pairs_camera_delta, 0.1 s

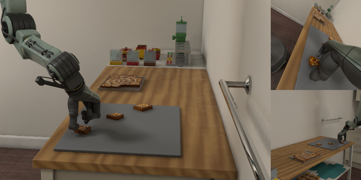R -176 122 1391, -2 96 27, 40 -24 88, 25, tips 22 26 129, 22 88 131, 8 52 90, -13 48 79. Base. Camera 513, 1 -96 -26

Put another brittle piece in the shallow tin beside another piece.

position x=+0 y=+6 z=+1 rotation rx=-0.1 ry=+0.1 rz=+0.0 grip=+1 thumb thumb_x=+0 thumb_y=+0 thumb_z=+0 index index_x=+0 index_y=+0 index_z=+0 middle middle_x=+0 middle_y=+0 middle_z=-1 ring ring_x=+0 ring_y=+0 ring_z=+0 | base forward=+0 left=+0 turn_left=+0.0
